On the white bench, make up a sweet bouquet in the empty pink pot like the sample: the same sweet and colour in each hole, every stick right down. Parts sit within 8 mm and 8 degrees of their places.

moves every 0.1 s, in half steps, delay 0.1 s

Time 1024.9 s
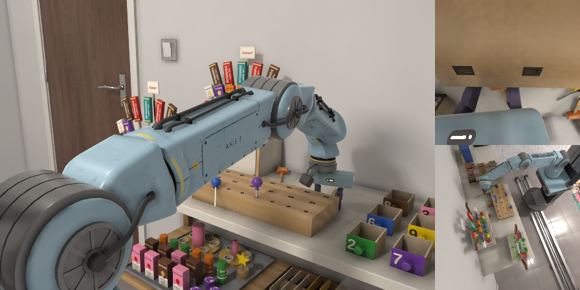C514 R566599473499600501410499544041e523525408

hold
hold
R500500500500500500493
hold
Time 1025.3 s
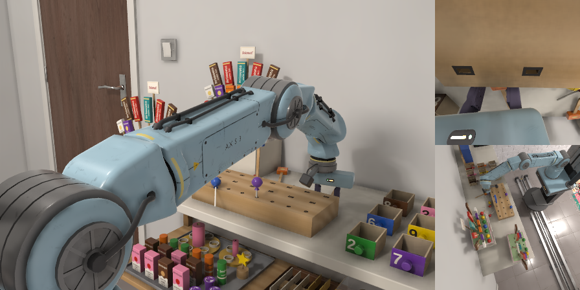C514 R566599473499600501410499544033e523525408

hold
R500498500
R500486500
R500470500
R500448500
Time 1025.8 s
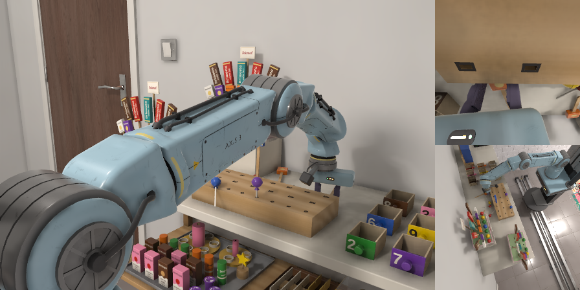C514 R566596473499600501410499544033e522523408

R500438500
R501454498
R501484498
hold
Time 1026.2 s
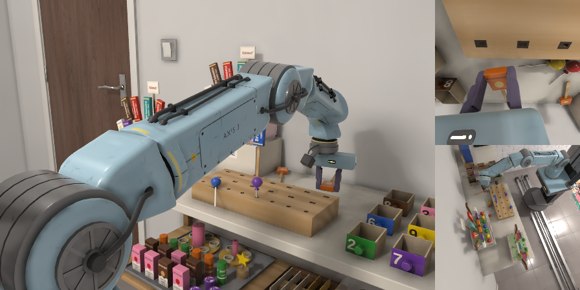C514 R567587473499600501410499544033e522518407

hold
R502472501496496495500
R497442498489488488500
R469422481475478483500
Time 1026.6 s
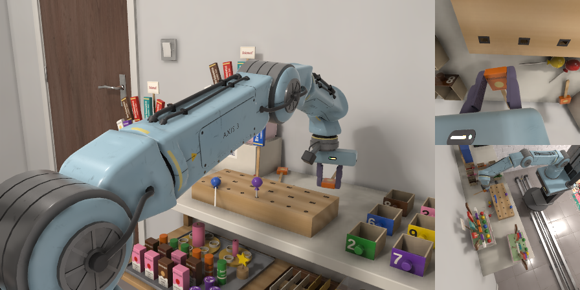C514 R567581473503600498408504540033e520516408

R439420461462472481500
R418422449452468482500
R408430447448466484500
R400438451448464484500
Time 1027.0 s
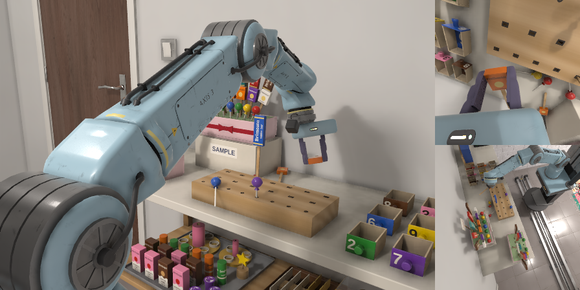C514 R551565463520593469404525513033e502498410

R397440456450460481500
R394440471454458479500e396444500
R391442489460454477500
R393444512469452479500
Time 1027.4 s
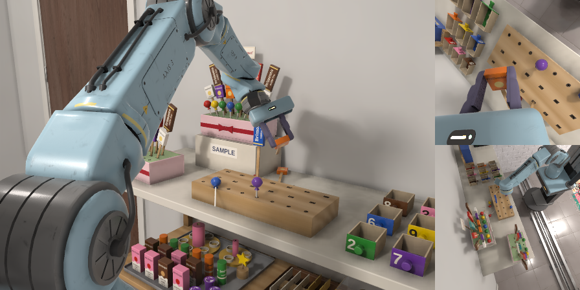C514 R529552457546575452411537473033e480485410

R392444531477450477500
R398446547484450477500
R401450556490448476500
R402452566494448477500
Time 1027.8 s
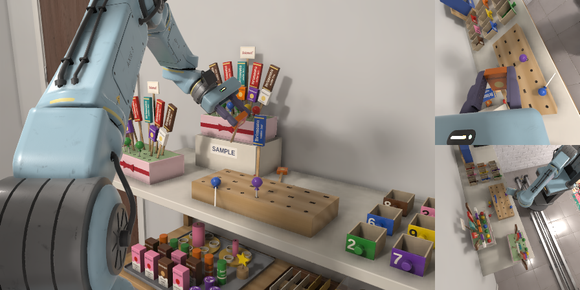C514 R506540466574559467436545438033e459480408

R406456571497450479500
R406458579499448477500
R406460581500448476500
R409464584500450476500
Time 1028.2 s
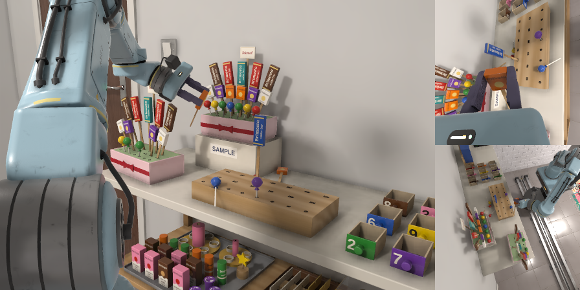C514 R486531483590544498473552419033e445482407

R409466588501450474500
R407474591500448471500
R413484593497450469500e464540514
R417498598493448464500
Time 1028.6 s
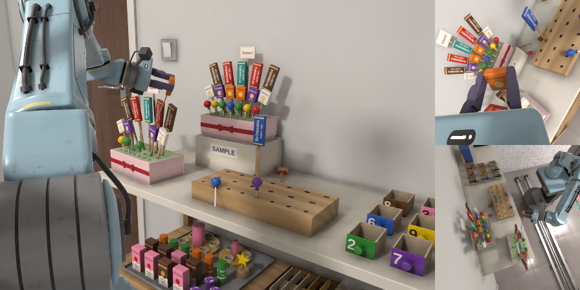C514 R466525502591525533516552416033e434489409

R421514599488450461500
R433536595482452456500
R448556588477456455500
R467568570475464459500
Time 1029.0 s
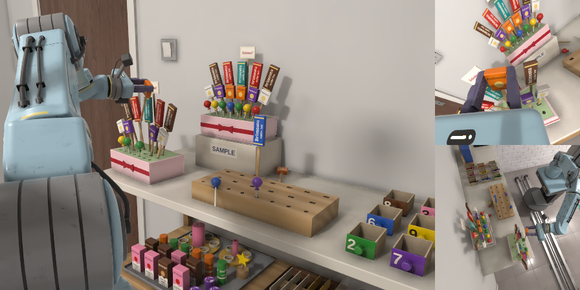C514 R451532523579505562558530424033e428504416

R481574553473474465500
R496570534477484477500
R510558517483492489500
R508534506
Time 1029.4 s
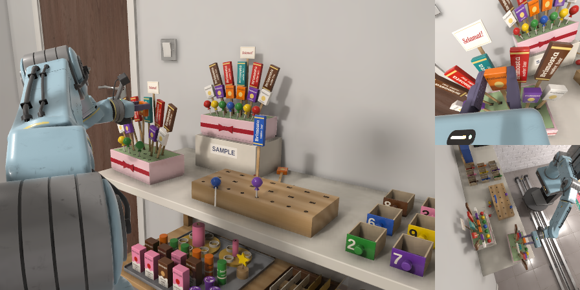C514 R449546530570502572571506430033e428514420

hold
hold
hold
R503500499
hold
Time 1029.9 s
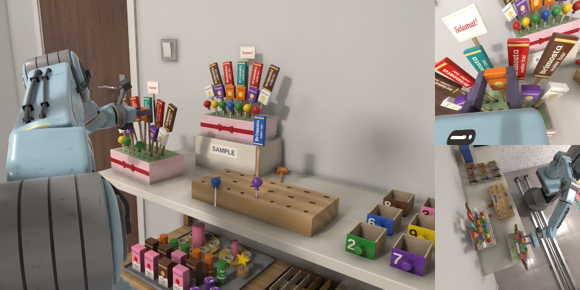C514 R449548531570503572572506430033e428515420

R502504501
R502510501
R500516500
R500518500
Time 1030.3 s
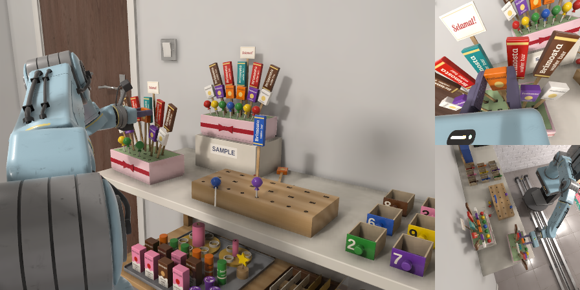C514 R450549531570503572571506430033e428516420

R497524501
R497532501
R496536502
R498536503
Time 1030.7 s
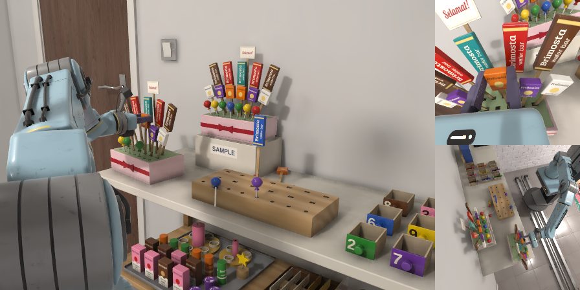C514 R449555531570503572571506430033e427521421

R499530502
R500516500
R498506499
hold
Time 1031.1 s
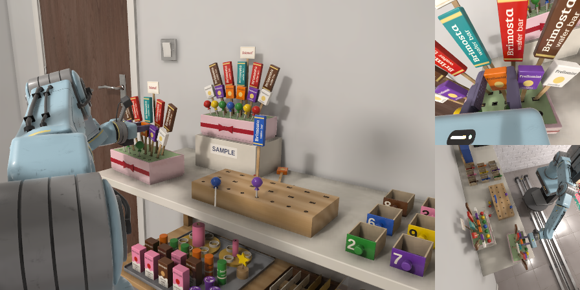C514 R449560531570502572571506430033e427524422

hold
hold
R500500500500500500510
R500500500500500500505
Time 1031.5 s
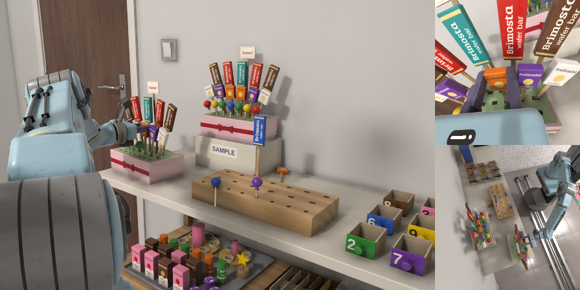C514 R449560531570503572571506430033e427524422

hold
hold
R496500495
R488500485
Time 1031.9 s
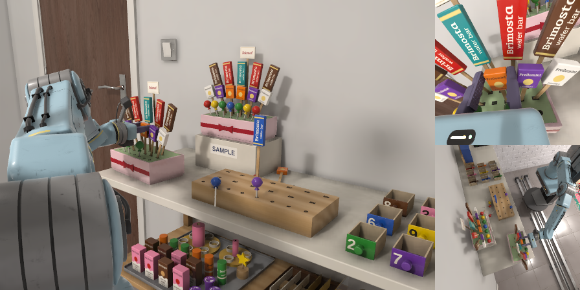C514 R449560531570503572571506430038e426524422

R476498474e486474488
R468498466
R472488459494498501500
R485474451488492504500
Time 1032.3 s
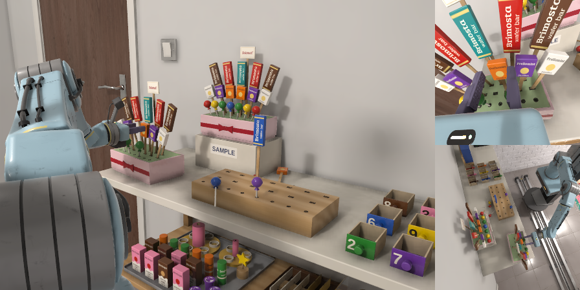C514 R443560524569504572572504431038e422516418

R522464447481488506500
R563468446470488509500
R595474449466488511475
R609480453469486510500
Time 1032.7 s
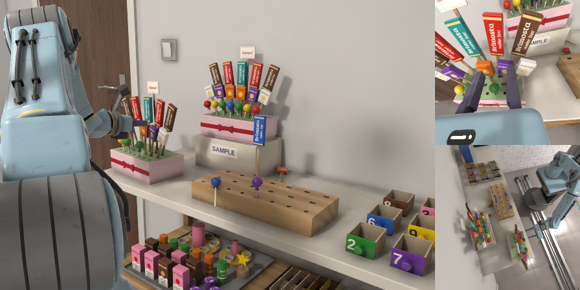C514 R453552512561522576578497438036e431491410

R615482459472486510500
R613482468476488510500e597434471
R614480478480490511500
R618476486483492510500
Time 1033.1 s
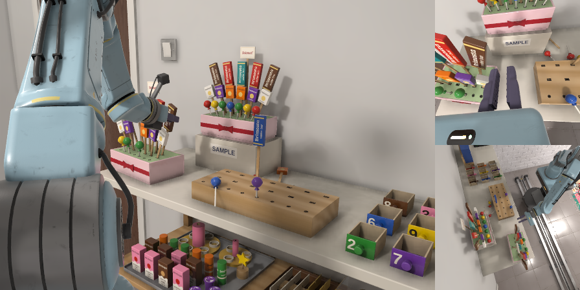C514 R478548505551539576585492447013e451476403

R617476492488492511500
R616474497490494510500
R616476499492494509500
R616474499493492510500
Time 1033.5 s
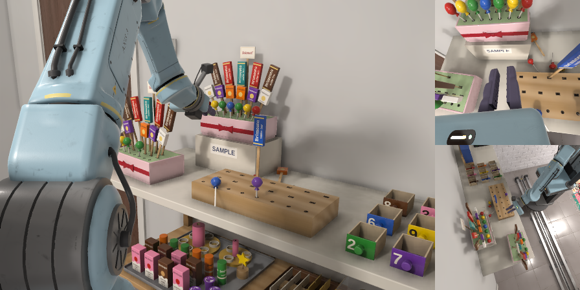C514 R503543504544549575588495452013e468471399

R609480499496492509500
R596482497497494508500
R579488498496496507500
R560492497497496505500
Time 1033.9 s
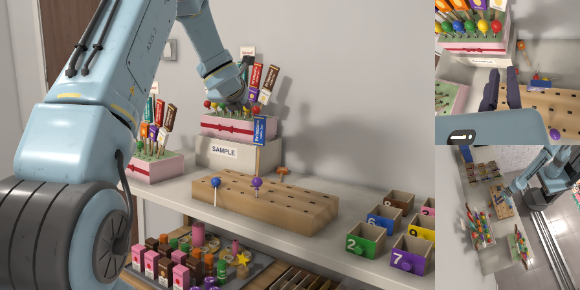C514 R524539503537554576590499457013e480472398

R540494498
R521496497
R502498501
R499500502
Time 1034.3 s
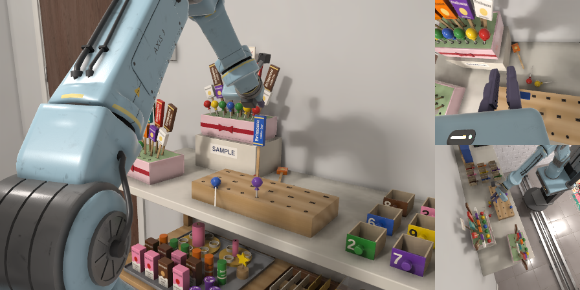C514 R529538503535555576591500458013e483472397

hold
hold
B500502500
B500509500
B500522500
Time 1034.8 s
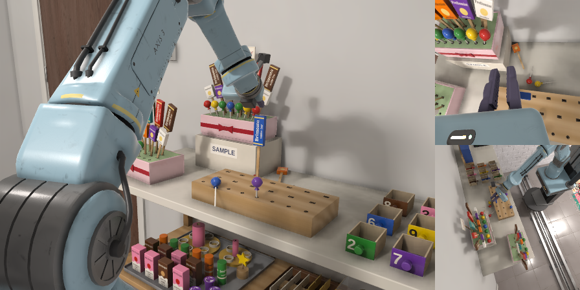C514 R529538504536554576591500458013e482472398

B500537500
B500548500
B500554500
B500555500
